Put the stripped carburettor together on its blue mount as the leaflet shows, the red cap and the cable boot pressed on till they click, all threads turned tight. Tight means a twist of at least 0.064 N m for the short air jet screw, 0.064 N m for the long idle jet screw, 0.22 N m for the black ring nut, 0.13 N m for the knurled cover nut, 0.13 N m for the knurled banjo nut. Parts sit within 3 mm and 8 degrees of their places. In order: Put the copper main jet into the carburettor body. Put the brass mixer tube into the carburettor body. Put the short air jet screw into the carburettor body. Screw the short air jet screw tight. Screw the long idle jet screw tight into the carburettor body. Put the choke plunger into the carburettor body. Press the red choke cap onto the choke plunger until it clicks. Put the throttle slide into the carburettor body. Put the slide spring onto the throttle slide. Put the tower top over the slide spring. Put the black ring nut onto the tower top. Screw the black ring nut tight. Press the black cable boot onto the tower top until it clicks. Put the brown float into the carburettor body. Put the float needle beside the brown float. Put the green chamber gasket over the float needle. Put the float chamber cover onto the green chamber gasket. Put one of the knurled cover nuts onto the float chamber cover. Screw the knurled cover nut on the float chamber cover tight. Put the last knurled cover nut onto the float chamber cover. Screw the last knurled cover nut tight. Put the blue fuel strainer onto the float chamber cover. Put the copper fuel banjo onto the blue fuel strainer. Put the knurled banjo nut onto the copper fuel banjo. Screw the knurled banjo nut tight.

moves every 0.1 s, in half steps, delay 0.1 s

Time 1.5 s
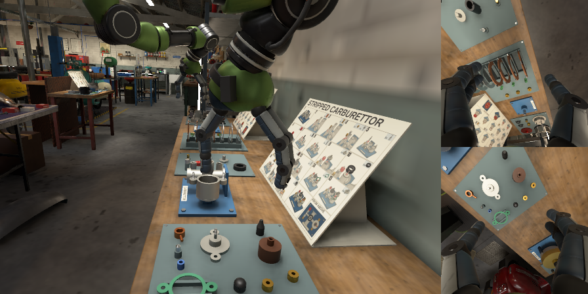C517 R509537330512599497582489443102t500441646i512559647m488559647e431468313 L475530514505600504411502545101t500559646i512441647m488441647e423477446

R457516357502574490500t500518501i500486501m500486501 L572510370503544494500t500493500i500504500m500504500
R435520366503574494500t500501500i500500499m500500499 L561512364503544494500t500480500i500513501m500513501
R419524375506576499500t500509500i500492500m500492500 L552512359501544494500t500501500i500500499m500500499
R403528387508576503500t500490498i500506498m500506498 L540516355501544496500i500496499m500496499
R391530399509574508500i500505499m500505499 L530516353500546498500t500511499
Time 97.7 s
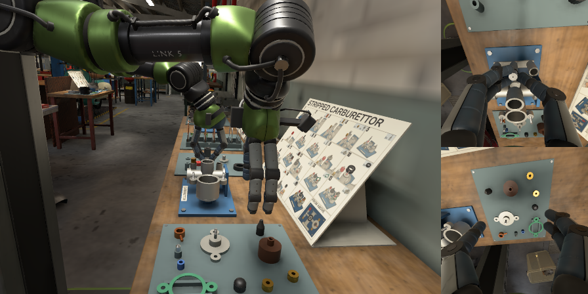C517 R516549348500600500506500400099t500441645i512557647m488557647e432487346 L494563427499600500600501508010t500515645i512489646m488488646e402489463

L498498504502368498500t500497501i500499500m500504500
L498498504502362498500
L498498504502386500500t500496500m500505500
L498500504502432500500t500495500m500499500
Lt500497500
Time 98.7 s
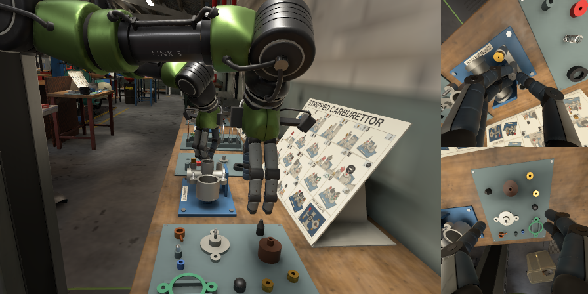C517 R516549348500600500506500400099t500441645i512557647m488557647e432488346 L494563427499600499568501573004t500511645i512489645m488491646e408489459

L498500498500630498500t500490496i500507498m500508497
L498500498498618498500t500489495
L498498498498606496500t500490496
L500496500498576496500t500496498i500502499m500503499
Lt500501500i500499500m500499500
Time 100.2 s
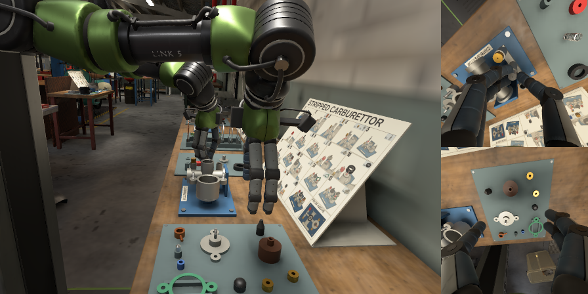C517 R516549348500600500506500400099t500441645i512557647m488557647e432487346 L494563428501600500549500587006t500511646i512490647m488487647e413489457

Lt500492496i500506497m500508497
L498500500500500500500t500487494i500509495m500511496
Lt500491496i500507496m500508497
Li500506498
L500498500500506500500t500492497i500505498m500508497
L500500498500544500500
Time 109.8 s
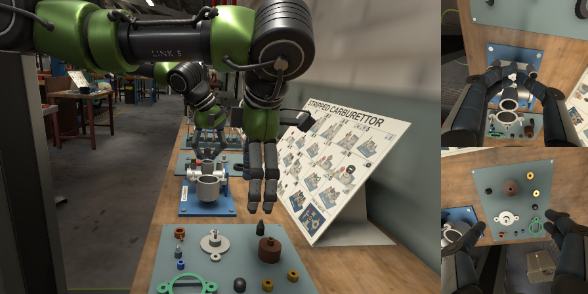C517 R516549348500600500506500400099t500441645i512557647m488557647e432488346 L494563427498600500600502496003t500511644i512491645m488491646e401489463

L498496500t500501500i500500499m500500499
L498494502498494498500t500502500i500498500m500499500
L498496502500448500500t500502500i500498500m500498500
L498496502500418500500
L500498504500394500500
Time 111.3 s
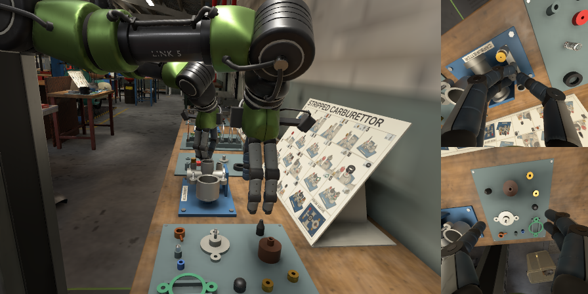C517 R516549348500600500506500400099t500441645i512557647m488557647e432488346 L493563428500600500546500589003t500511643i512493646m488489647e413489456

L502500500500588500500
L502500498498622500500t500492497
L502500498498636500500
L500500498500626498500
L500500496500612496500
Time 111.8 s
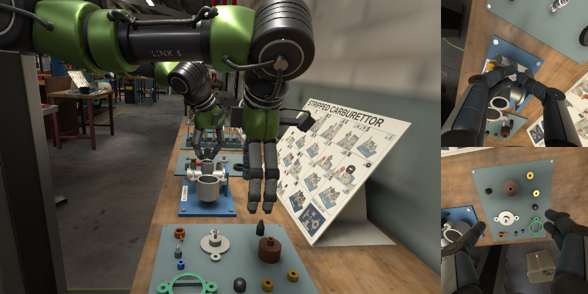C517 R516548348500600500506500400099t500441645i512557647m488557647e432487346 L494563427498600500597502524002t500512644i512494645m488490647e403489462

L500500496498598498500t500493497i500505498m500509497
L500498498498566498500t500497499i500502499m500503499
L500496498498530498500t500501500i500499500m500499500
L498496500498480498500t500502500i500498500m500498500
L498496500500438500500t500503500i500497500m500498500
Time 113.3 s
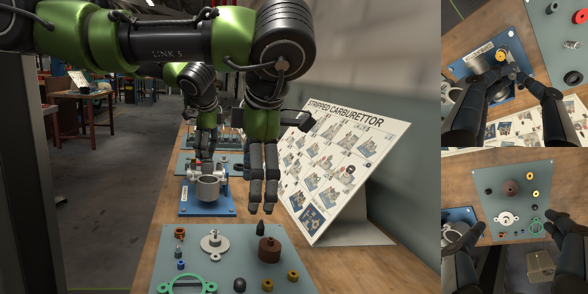C517 R516549348500600500506500400099t500441645i512557647m488557647e432488346 L494563427500600500548500588004t500511645i512490646m488490647e413489456

L500500500500598500500t500491496i500508497m500511496
L500500500500626500500t500490496i500509497m500510496
L500500500500632500500t500488494i500509496m500511495
L500500500500622498500
L500500500498608496500
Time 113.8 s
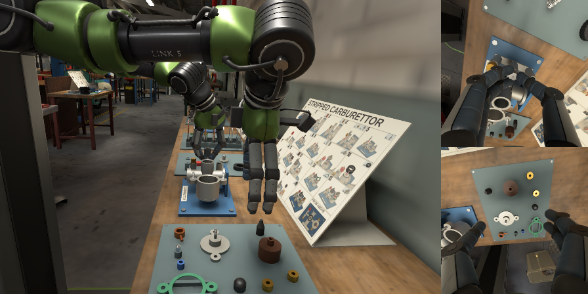C517 R516549348500600500506500400099t500441645i512557647m488557647e432488346 L494564427498600500598502519002t500511645i512491646m488493647e403489462

L498498500498590496500t500493497i500506498m500507497
L500496500498556496500t500498500i500502500m500501500
L500494502500516498500t500501500i500499500m500498500
L500494502500466500500t500503500i500498499m500497500
L498496504500430500500t500504500i500498499m500496500
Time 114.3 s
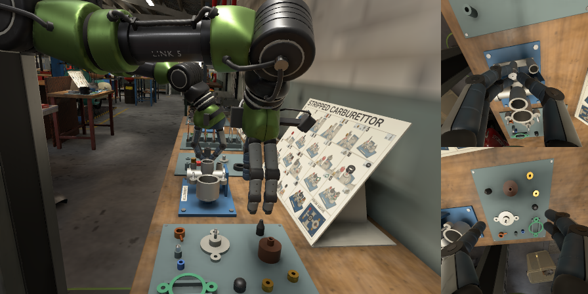C517 R516549348500600500506500400099t500441645i512557647m488557647e432488346 L494563427499600500599501487007t500513645i512488646m488491647e400488463

L498498504500402500500t500503500i500497500m500497500
L498498504500384498500t500502500i500498500m500497500
L500498504500370498500t500496501i500504501m500501500
L500498504502364498500t500496500i500504500
L498498502502384500500t500496500i500504500m500502499
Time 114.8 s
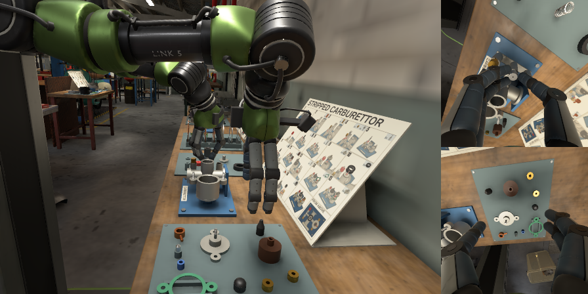C517 R516548348500600500506500400099t500441645i512557647m488557647e432487346 L494563428500600499572501570008t500513646i512489647m488487648e408489459

L498500502502428500500t500495500i500505500m500502499
Lt500495500i500505500
L498502500t500501500i500505500
L498502500500522502500t500497499i500503499m500504499
L500504498500568502500t500492496i500506497m500508497
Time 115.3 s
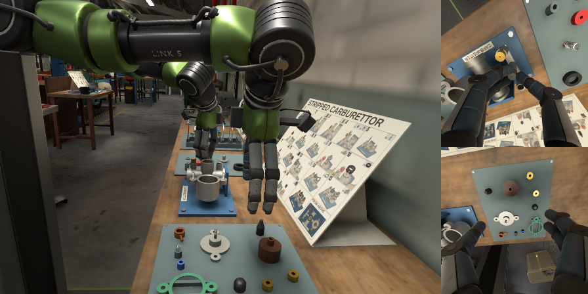C517 R516548348500600500506500400099t500441645i512557647m488557647e432487346 L493563428500600500549500587005t500512646i512491647m488487647e413489457

L502502498500610502500t500487494i500509496m500510496
L500502498498632500500t500486493i500510495m500510496
L500500496498630498500t500487494m500508497
L498500496498618496500m500509496
L496500496498606498500
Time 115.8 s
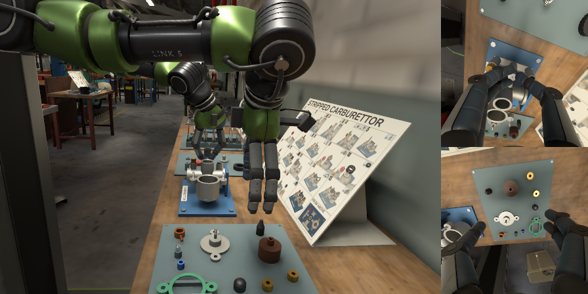C517 R516548348500600500506500400099t500441645i512557647m488557647e432488346 L494564427499600500599501514002t500510645i512491647m488491646e402489462

L496498498498580498500
L498498500498546498500
hold
hold
hold
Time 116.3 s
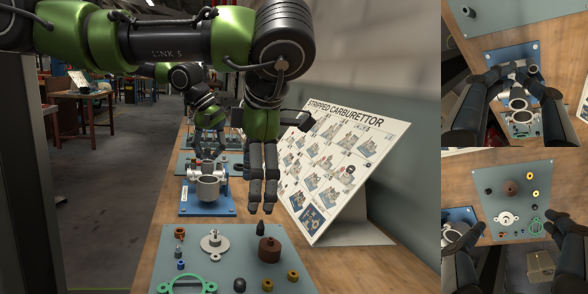C517 R516549348500600500506500400099t500441645i512557647m488557647e432488346 L494564426500600500598500479001t500510645i512489647m488493645e399488463

hold
Lt500494498i500507498m500503499
Lt500501500i500501500m500500499
Lt500502500i500499500m500498500
Lt500503500i500498500m500497500
Lt500503500i500496500m500496500
Lt500503500m500496500
Li500497499m500496500
Lm500496500
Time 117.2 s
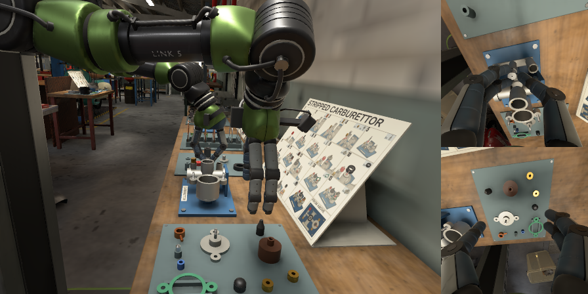C517 R516549348500600500506500400099t500441645i512557647m488557647e432487346 L494563426500600500598500478010t500514645i512484648m488489645e399488463

L496498504500482500500i500499500
L496498504500450500500
L498498502500422500500m500500501
L500498502502398500500
L500498502502382500500t500501500i500501500m500500501
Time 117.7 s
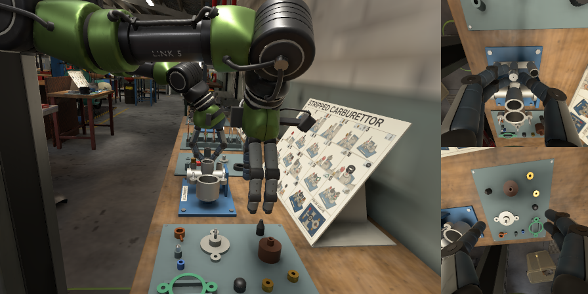C517 R516548348500600500506500400099t500441645i512557647m488557647e432487346 L494563427499600499599501511013t500515645i512483647m488486646e402489463

L498498502502370498500m500499500
L498498502502368498500t500501500i500501499m500499500
L498498502502400498500
L498500502502444500500t500499501i500503500m500500501
Lt500496500i500505500m500504500
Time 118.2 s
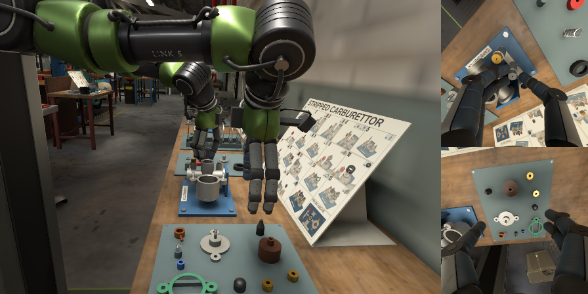C517 R516549348500600500506500400099t500441645i512557647m488557647e432488346 L494563428501600500553500585014t500516645i512484646m488485646e412489457

L496500502500496502500t500495500m500504500
Lt500494500i500506500m500505500
Lt500495500i500501500m500499500
Lt500498499i500502499m500502499
Lt500492496i500507497m500508497
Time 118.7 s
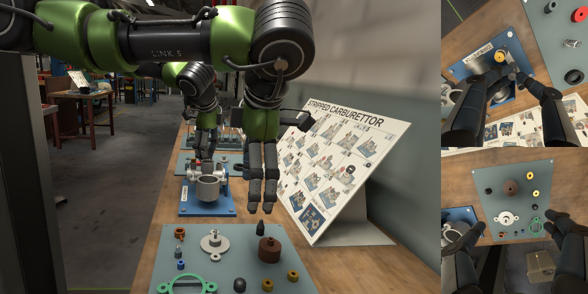C517 R516549348500600500506500400099t500441645i512557647m488557647e432488346 L494563428500600500549500587005t500510645i512489647m488488647e413489456

L498500500t500487493i500511495m500512495
L498500500500502500500t500488494
L498498500500532500500t500488494
L500498498498578500500m500511496
L500498498498612500500t500488494
L500498496500626498500t500486493i500511496m500511496
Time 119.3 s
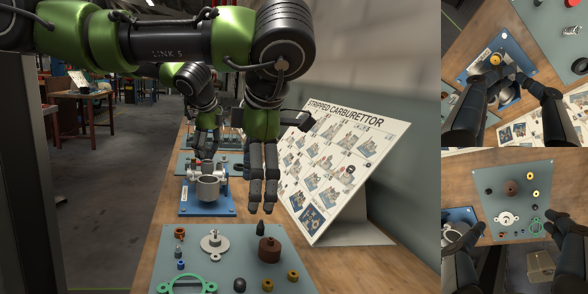C517 R516549348500600500506500400099t500441645i512557647m488557647e432488346 L494564427499600499579501562002t500510645i512491646m488491646e408489460

L498498496500624498500t500483492i500513495m500511495
L496498498500614498500t500483491i500514494m500511495
L496498500498598498500i500516493m500509496
L496498500498564498500i500515493m500508496
hold
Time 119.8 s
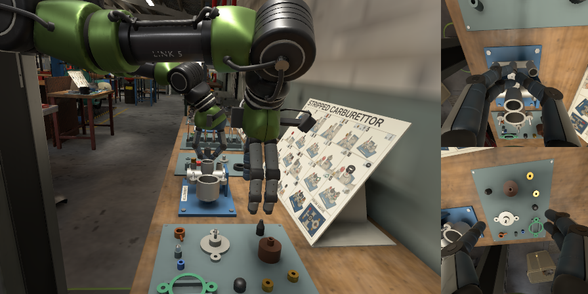C517 R516549348500600500506500400099t500441645i512557647m488557647e432488346 L494564426499600500599501485000t500509644i512489647m488497644e400488463

L496496502
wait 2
Lt500488495i500512496m500504498
L496494502t500497499i500504499m500501500
Lt500501500i500499500m500499500
Lt500502500i500498500m500498500
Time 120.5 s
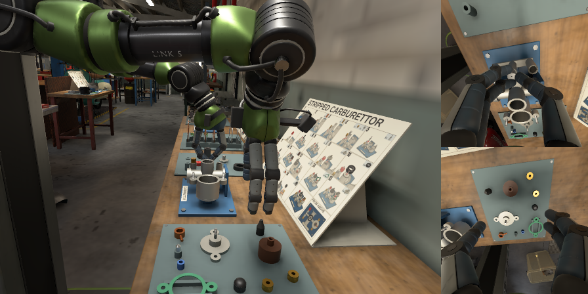C517 R516549348500600500506500400099t500441645i512557647m488557647e432488346 L494564426500600500598500482001t500510644i512488647m488496645e399488463

Lt500503499i500497499m500496499
Lt500504500i500496500m500494500
Lt500506500i500495499m500488501
Lt500505501m500485502
L496498506500498500500i500499500m500485503
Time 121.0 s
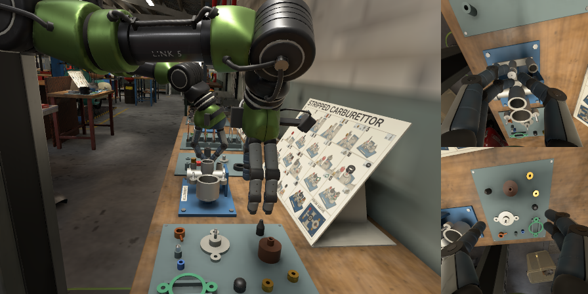C517 R516549348500600500506500400099t500441645i512557647m488557647e432487346 L494563426500600500598500482013t500516644i512482647m488489644e399488463

L497484512500492500500m500492502
L497468524500478500500t500502501m500499501
L495464552500450500500m500502500
L494472582500420500500
L495484602500400500500
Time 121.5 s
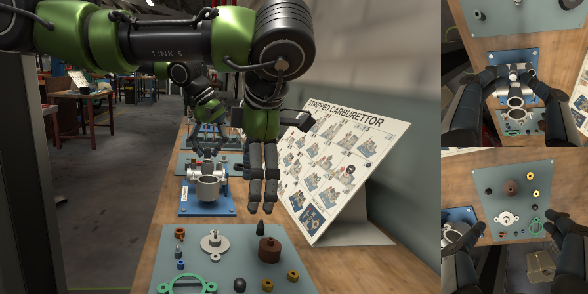C517 R516549348500600500506500400099t500441645i512557647m488557647e432487346 L494558433500600500600500502021t500519646i512482647m488480647e396488464

L494492612502392500500m500501500
L496498614502390500500
L496500614502388500500
L494500614504388500500
L494500614504390500500
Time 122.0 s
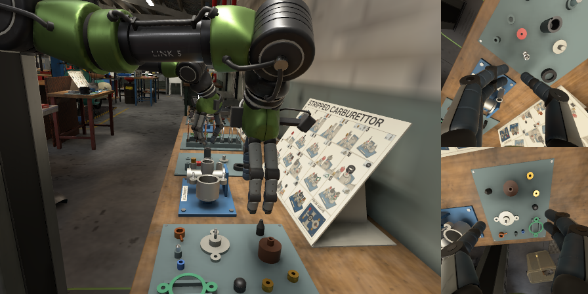C517 R516549348500600500506500400099t500441645i512557647m488557647e432487346 L492557458500600498565501576020t500519646i512482647m488481647e398488461

L494500614504390500500
L494502614502390500500
L496508614502390502500
L498514608502396502500
L505526590502416502500
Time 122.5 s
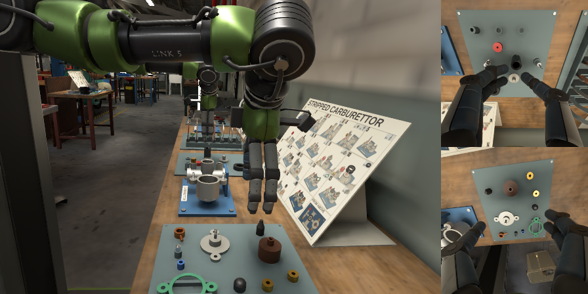C517 R516548348500600500506500400099t500441645i512557647m488557647e432488346 L491558484501600499484501599020t500519646i512482647m488481647e410489459

L508538569502442502500
L512542543502468502500
L511538523
L506524508
hold
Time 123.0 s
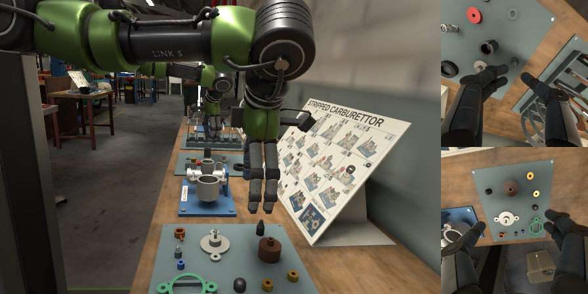C517 R516549348500600500506500400099t500441645i512557647m488557647e432488346 L494566496500600500451500587020t500519646i512482647m488481647e421488462

hold
hold
L498520500
L498540500
L498550500
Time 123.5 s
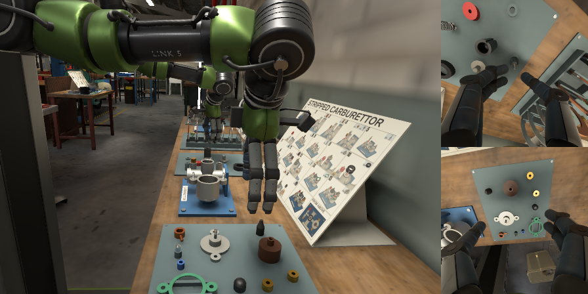C517 R516548348500600500506500400099t500441645i512557647m488557647e432488346 L494569496500600500451500587020t500519646i512482647m488481647e422488462

L500546500
L500534500
L498522500
hold
hold
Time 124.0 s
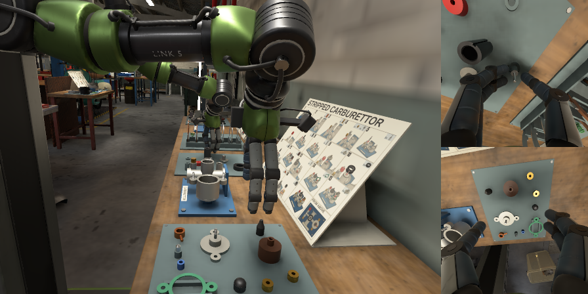C517 R516549348500600500506500400099t500441645i512557647m488557647e432488346 L494578496500600500451500587020t500519646i512482647m488481647e425487463

hold
Lt500495500i500505500m500504500
Lt500494500i500506500m500505500
Lt500494500i500506500m500505500
Lt500494500i500506500m500505500
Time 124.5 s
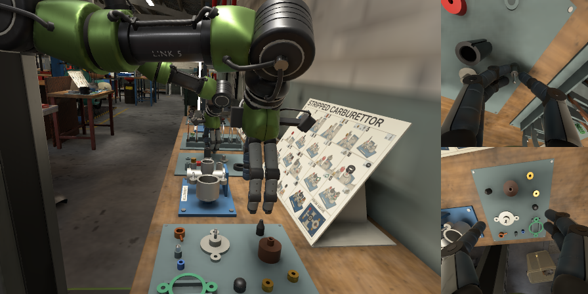C517 R516549348500600500506500400099t500441645i512557647m488557647e432488346 L494578496500600500451500587010t500514646i512487647m488486647e425487463

Lt500494500i500506500m500505500
Lt500499500i500501500m500505500
Lt500500499i500501499m500505500
Lm500505500
Lt500497499i500504499m500501500
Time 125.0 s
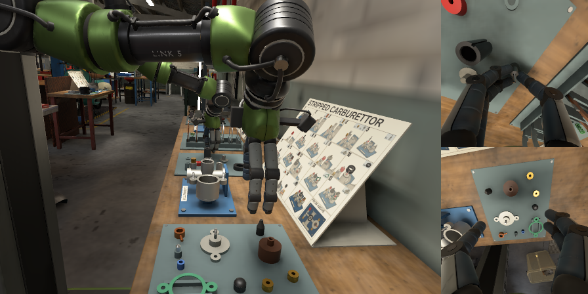C517 R516549348500600500506500400099t500441645i512557647m488557647e432488346 L494578496500600500451500587005t500512646i512488647m488493647e425487463

Lt500493498i500506498m500502499
L498498500t500492497i500507497m500502498
L498490500
L498482500t500495498i500508497
L498472500i500508498
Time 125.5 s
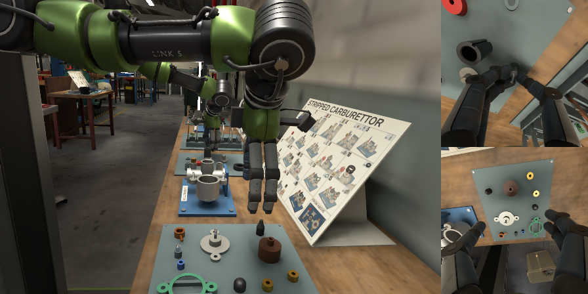C517 R516549348500600500506500400099t500441645i512557647m488557647e432488346 L494577496500600500451500587001t500509645i512488647m488495645e425488463

L498468500
L498476500
hold
hold
hold
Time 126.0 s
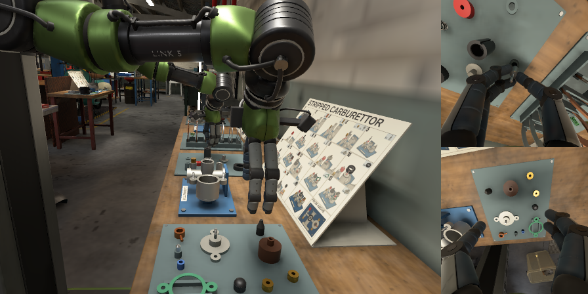C517 R516549348500600500506500400099t500441645i512557647m488557647e432488346 L494572496500600500451500587001t500509645i512488648m488495645e423488462

L498486498500496500500
L498470492498490498500
L499454474488472491500
L500446454481448485500
L502452430477422481500
L503466412477404479500
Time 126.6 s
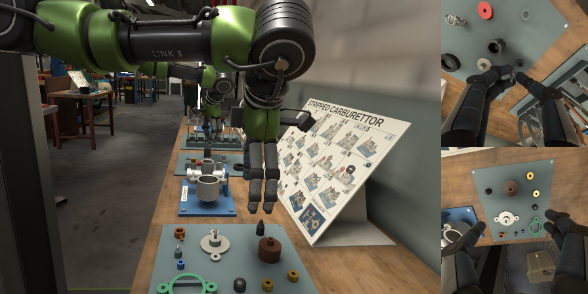C517 R516548348500600500506500400099t500441645i512557647m488557647e432488346 L494564490507600494433509574001t500509645i512488648m488495645e419488461

L505478402483394481500t500496499i500509496
L505484398489390485500
L505488398495390490500
L505490398496390494500
L505492396494390500500
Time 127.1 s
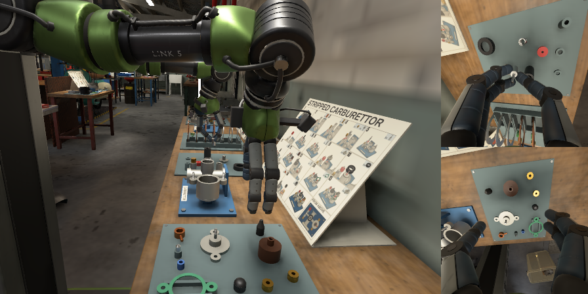C517 R516549348500600500506500400099t500441645i512557647m488557647e432488346 L497560468526597500403526500001t500510646i512489647m488495645e414489459

L507490396494390502500
L509490396490390507500
L509490398485390511500
L509492400477390513500
L507494402473392513500
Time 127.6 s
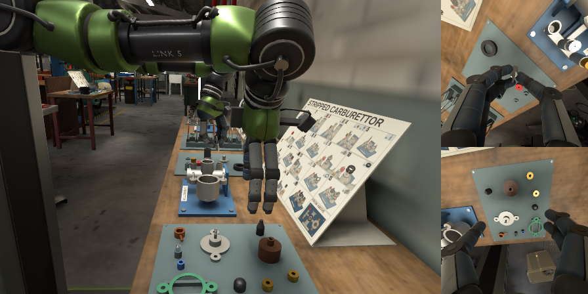C517 R516549348500600500506500400099t500441645i512557647m488557647e432488346 L499558445515598514437520425001t500510646i512489647m488495645e417489458

L507498408478400507500
L504504422486414503500
L503510446492442500500
L502514470496468498500
L499510490498486498500
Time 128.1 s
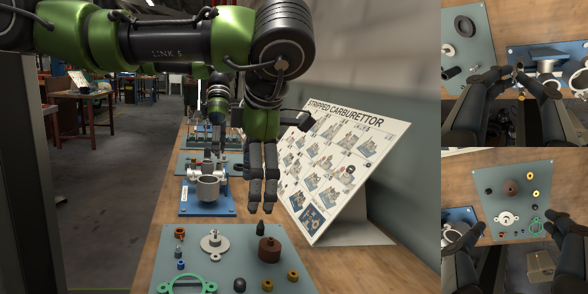C517 R516548348500600500506500400099t500441645i512557647m488557647e432488346 L501558428504600508495508400001t500510646i512489647m488495645e416489458

L498506498
hold
hold
hold
hold
hold
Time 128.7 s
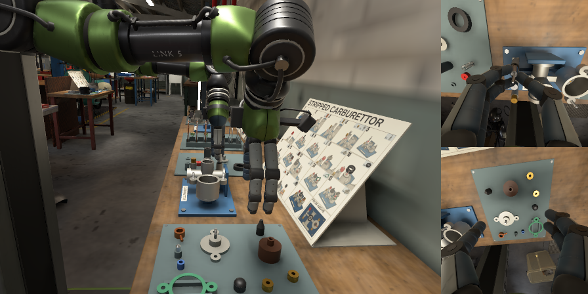C517 R516549348500600500506500400099t500441645i512557647m488557647e432488346 L501560427504600507499507400001t500510646i512489647m488495645e415489458

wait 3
L498500502
L498504502
L498508502
L498508502
L498506500
hold
